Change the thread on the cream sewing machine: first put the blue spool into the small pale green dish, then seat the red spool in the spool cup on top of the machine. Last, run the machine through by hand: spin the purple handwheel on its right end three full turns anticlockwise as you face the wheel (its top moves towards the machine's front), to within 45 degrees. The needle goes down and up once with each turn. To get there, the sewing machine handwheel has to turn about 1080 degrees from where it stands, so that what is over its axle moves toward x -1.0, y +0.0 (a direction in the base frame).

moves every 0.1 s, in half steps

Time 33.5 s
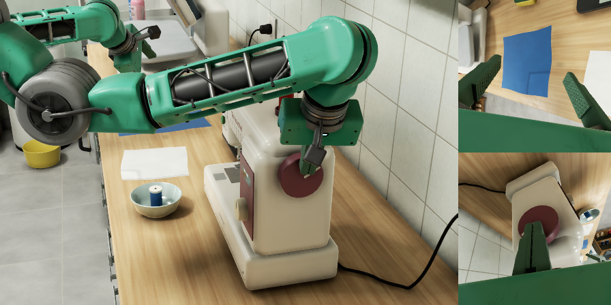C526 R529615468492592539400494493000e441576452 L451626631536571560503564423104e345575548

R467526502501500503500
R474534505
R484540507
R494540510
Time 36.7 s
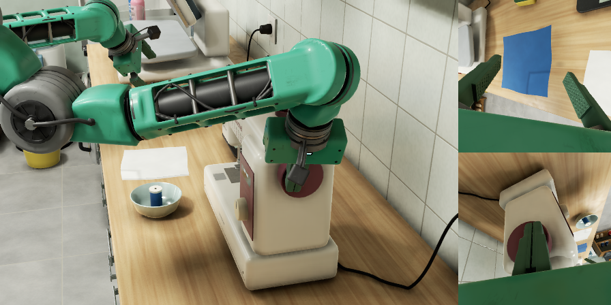C526 R524622467492592539400494493000e437579452 L451626631536571560503564423104e345575548

R519536516
R527526517
R533516520
R536502519
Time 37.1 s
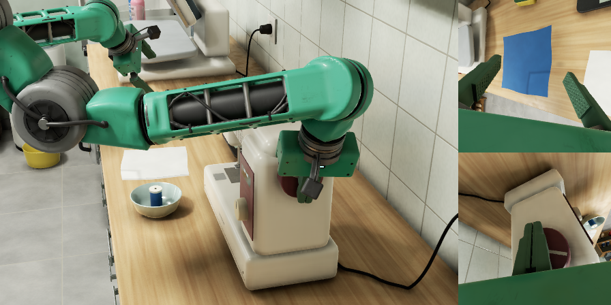C526 R530627468491592539400494492000e442578452 L451626631536571560503564423104e345575548

R533490520
R527478517
R521468517
R510462513
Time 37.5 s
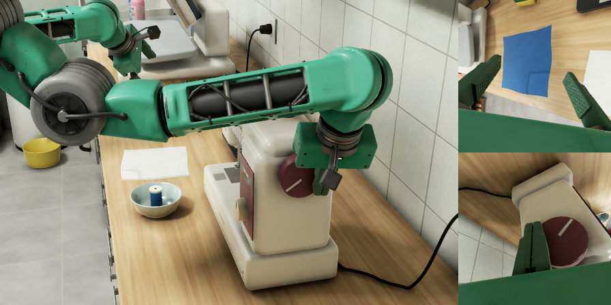C526 R536624470491592539401493492000e448576452 L451626631536571560503564423104e345575548

R500460511
R486464507
R476468506
R467478502
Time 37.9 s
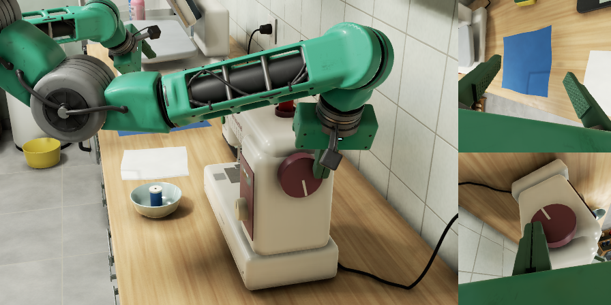C526 R534616469492592539400494492000e447575452 L451626631536571560503564423104e345575548

R461488501
R459502501
R459514501
R464526503
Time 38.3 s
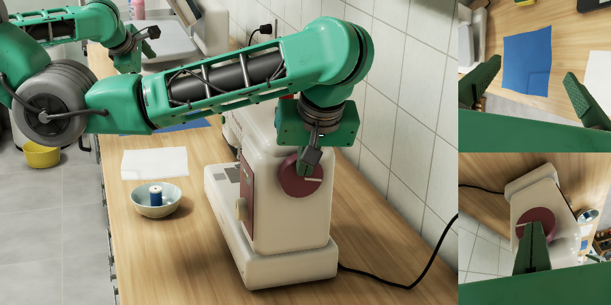C526 R527615468492592539400494493000e440577452 L451626631536571560503564423104e345575548

R470536505
R482542508
R494544510
R507540514
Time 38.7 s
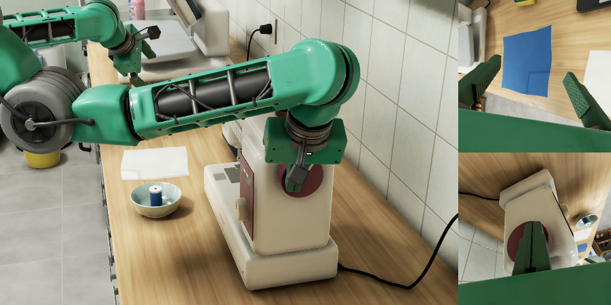C526 R524622467492592539400494493000e437579452 L451626631536571560503564423104e345575548

R519536516
R527526519
R533516520
R533502520
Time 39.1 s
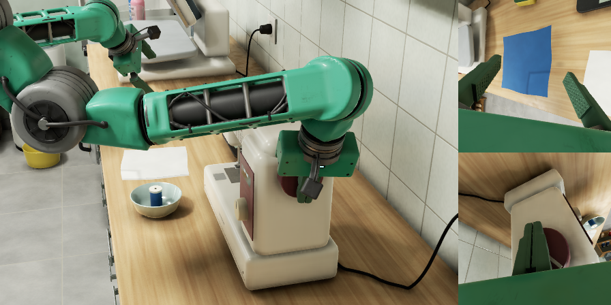C526 R530627468491592539401494492000e442578452 L451626631536571560503564423104e345575548

R533492520
R529480518
R523470518
R512462513
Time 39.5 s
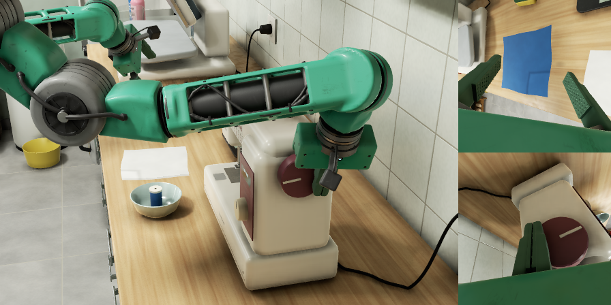C526 R536624470491592539401493492000e448576452 L451626631536571560503564423104e345575548

R500458511
R486462507
R476468506
R467478502
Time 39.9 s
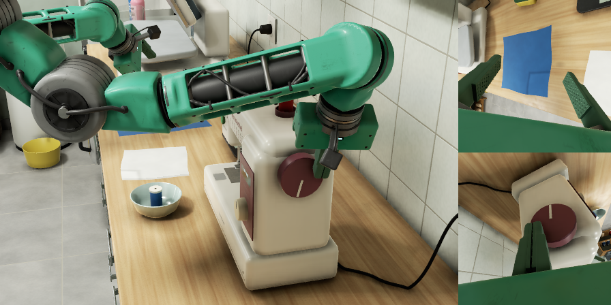C526 R534616469492592539400494493000e447575452 L451626631536571560503564423104e345575548

R461488501
R459502501
R459514501
R464522503
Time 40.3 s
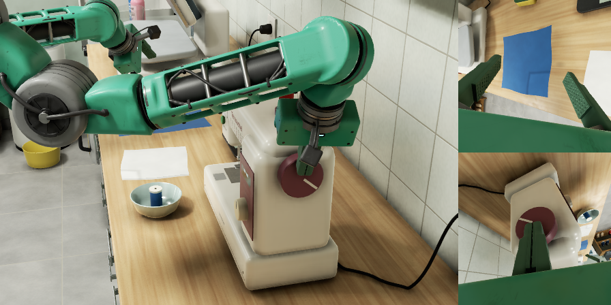C526 R527615468492592539400494493000e440577452 L451626631536571560503564423104e345575548

R473526504
R484522507
hold
hold
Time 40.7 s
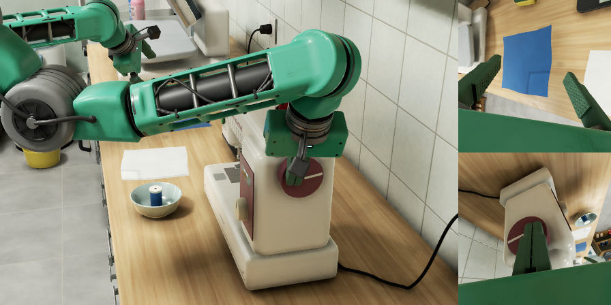C526 R524619467491592539400494493000e437578452 L451626631536571560503564423104e345575548

hold
R500502489502500501540
R503496467500498500540
R496478440493494495540
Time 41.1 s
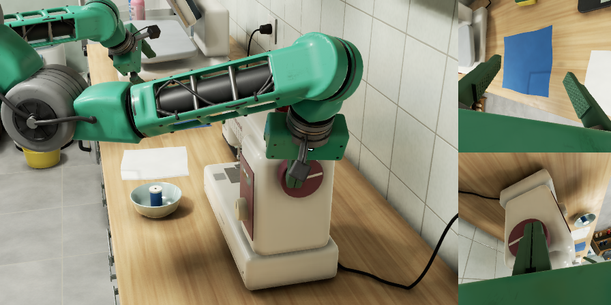C526 R524619466491591540401494492000e438578451 L451626632536571561503564423104e345575548

R486458428485488490540
R471448428480484486540
R462444433478482485540e458468503 Le500502500
R464444440478482485540
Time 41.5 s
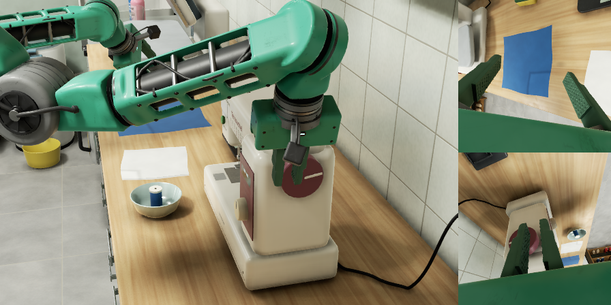C526 R519609450497596527402502482022e432574450 L451626631536571561503564423104e345575548

R468448446481484488540
R475458455485486490540
R480466464486488492540
R487480480491492494540
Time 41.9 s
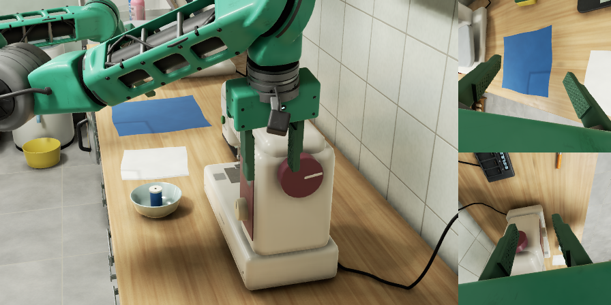C526 R514600440503599516404507472058e426570451 L451626631536571561503564423104e345575548

R496492494496498499540
R500500500499500502537
R502500501
R500500500500500500500
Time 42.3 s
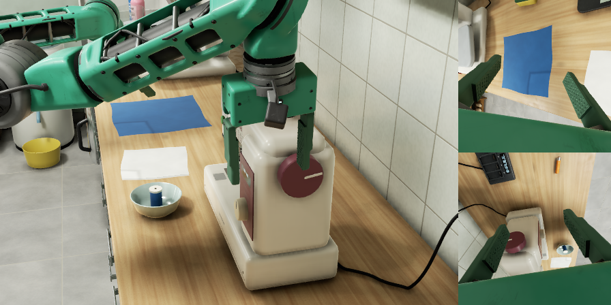C526 R513598439503599514405507471094e425569451 L451626631536571561503564423104e345575548

hold
hold
hold
hold
